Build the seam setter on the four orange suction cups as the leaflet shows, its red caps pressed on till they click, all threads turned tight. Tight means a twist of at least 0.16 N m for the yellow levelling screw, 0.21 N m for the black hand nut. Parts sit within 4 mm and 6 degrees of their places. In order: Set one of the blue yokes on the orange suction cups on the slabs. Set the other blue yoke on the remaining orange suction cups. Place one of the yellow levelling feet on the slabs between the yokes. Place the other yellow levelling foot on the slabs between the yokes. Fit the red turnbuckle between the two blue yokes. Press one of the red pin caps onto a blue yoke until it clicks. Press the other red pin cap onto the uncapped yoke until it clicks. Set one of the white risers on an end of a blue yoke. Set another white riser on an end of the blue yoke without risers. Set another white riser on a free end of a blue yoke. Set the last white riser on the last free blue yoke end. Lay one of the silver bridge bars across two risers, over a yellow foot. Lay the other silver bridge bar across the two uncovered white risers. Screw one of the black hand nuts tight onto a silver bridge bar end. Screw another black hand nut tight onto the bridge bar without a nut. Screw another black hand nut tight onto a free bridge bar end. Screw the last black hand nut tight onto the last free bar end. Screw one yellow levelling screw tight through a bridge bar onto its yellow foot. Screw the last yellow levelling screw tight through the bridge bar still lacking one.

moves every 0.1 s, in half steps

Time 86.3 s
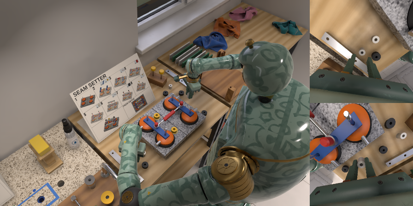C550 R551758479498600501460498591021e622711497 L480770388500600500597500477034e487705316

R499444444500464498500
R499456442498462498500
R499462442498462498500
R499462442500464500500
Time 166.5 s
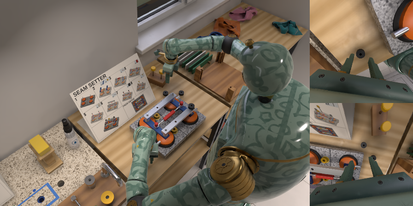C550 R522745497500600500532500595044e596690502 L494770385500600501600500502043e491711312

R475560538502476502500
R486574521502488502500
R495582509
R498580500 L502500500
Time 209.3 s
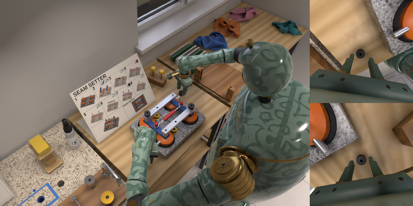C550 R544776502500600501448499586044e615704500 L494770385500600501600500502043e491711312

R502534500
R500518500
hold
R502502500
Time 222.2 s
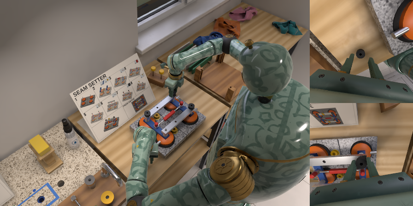C550 R528747471499600501565500576030e593689502 L494770385500600501600500502043e491712312

R502500500500616500500e500490502
R500500500500612500500
R500500500500594500500
R500500500500570500500
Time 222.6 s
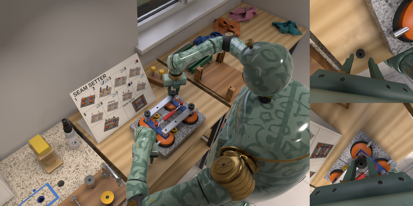C550 R528747471500600501599500511030e593687502 L494770385500600501600500502043e491711312

R502500500500538500500
hold
R502500500500502500500
hold
hold
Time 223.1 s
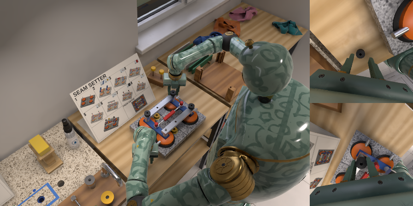C550 R528747471500600501600500500030e593686502 L494770385500600501600500502043e491711312

R500500500500500500510
hold
hold
hold
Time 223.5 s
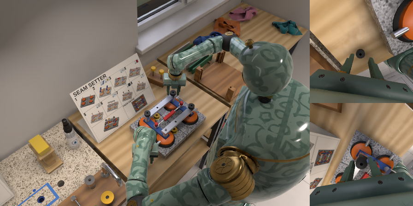C550 R528747472500600501600500500040e593686502 L494770385500600501600500502043e491711312

R502498500500494500500
R502498500500472500500
R500498500500446500500
R500498500500418500500
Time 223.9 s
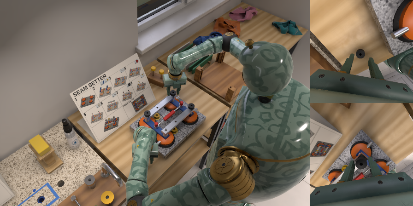C550 R528747472500600501596500529040e593686502 L494770385500600501600500502043e491711312

R500500498500396500500
R502500498500386500500
R500498500500384500500
R500500500500386500500e504522496
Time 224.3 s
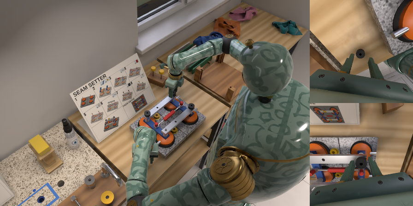C550 R528747472500600501541499591040e593689502 L494770385500600501600500502043e491711312

R500500500500386500500
R502500500500384500500
R502500498500384500500
R500498498500386500500
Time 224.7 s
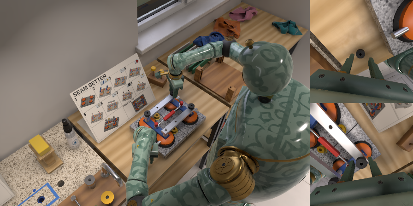C550 R528747471499600501457499590040e594693501 L494770385500600501600500502043e491711312

R500498500500384500500
R500500500500384500500
R502500500500384500500e503524492
R502500500500386500500
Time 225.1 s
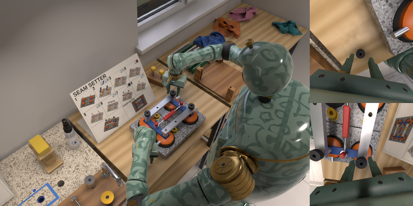C550 R528747472500600500403500525040e594697500 L494770385500600501600500502043e491711312

R502500500500386502500
R500498500500384502500
R500500500502384500500
R500500498500384500500
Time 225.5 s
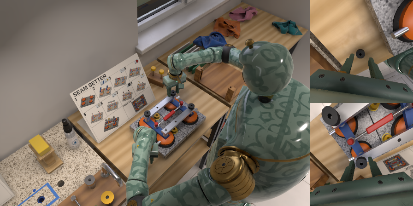C550 R528747472500600501419500442040e595701498 L494770385500600501600500502043e491711312

R500500498500384500500e501524490
R502498500500384500500
R502500500500384500500
R500500500500384500500e501526488
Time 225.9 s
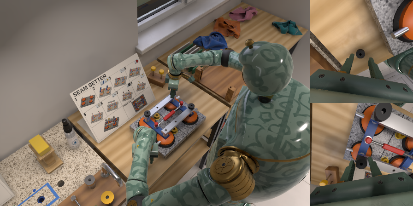C550 R528747472500600501493501400040e595705496 L494770385500600501600500502043e491711312

R500500500500386502500
R500500498500386500500
R502498500500388500500
R502498500500404500500e499522486
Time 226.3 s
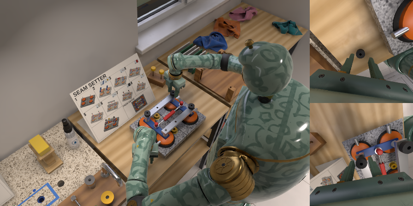C550 R528747472500600500569501428040e595710493 L494770385500600501600500502043e491712312

R500500498500430500478
R500500500500462500500
R502498500500488500500
hold
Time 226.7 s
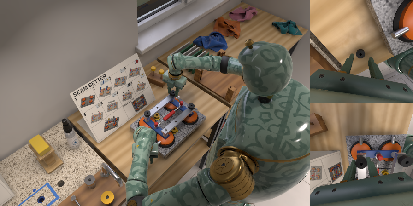C550 R528747472500600501585501447031e594713492 L494770385500600501600500502043e491712312

R500500500500506500500
R500500500500528500500
R502500500500554500500
R502500500500582500500
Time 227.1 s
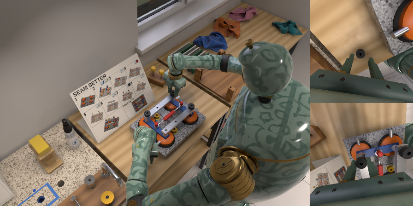C550 R528747472499600500566501425031e594712493 L494770385500600501600500502043e491712312

R502500500500604500500e501480512
R502500500500614500500
R502500500500616500500
R502500500500616500500
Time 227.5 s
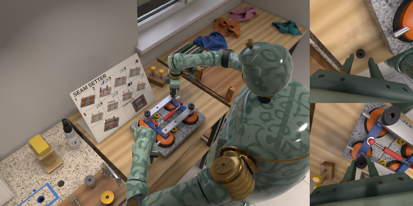C550 R528747472499600500487500401031e595707496 L494770385500600501600500502043e491712312

R502500500500616500500e499482508
R502500500500616498500
R502500500500616500500
R502500500500616500500
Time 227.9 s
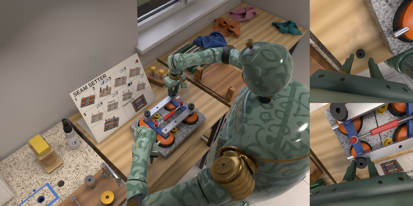C550 R528747472499600501416499446031e595702498 L494770385500600501600500502043e491711312

R502500500500616498500
R502500500500616498500e496486504
R502500500500616500500
R502500500500614500500
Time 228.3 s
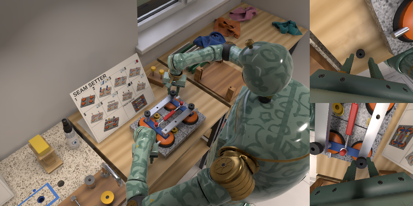C550 R528747472499600501405499530031e595698499 L494770385500600501600500502043e491711312

R502500500500616500500
R500500500500616500500
R500500500500616500500
R500500500498616500500
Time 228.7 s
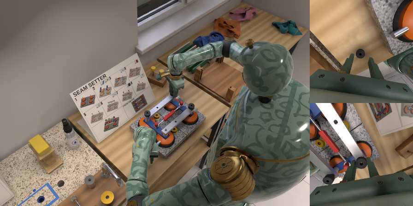C550 R528747471499600501462499593031e594694501 L494770385500600501600500502043e491711312

R500500500498616500500e500490504
R500500500500614500500
R500500500500616500500
R500500500500616500500
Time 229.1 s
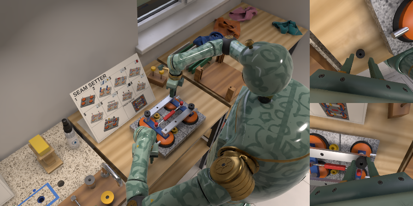C550 R528748471500600501547499588031e593691502 L494770385500600501600500502043e491712312

R500500500500616500500
R500500500500614500500
R500500500500612500500
R500500500500594500500
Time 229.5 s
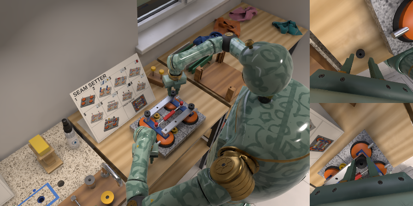C550 R528748471500600501597500524031e593687502 L494770385500600501600500502043e491712312

R500500500500570502500
R500498500500538502500e504502500
hold
R500498500500502500500
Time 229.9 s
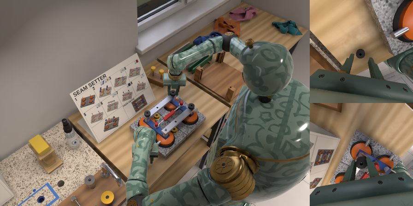C550 R528748471500600501600500500031e593686502 L494770385500600501600500502043e491711312

hold
hold
R500498500500500502510
R500498500500500502509
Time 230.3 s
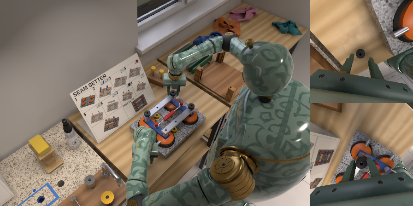C550 R527748471499600501600501500035e593686502 L494770385500600501600500502043e491711312

R502500500
R502500500
R502500500500494500500
R500498500500472500500
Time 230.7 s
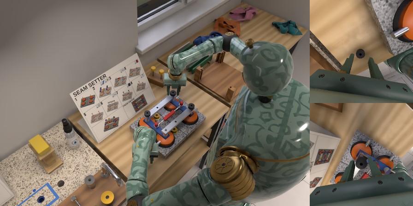C550 R528748472499600501600501504040e593686502 L494770385500600501600500502043e491711312

R500500500500446500500
R502500498500418500500
R502500498500396500500
R500498500500386500500
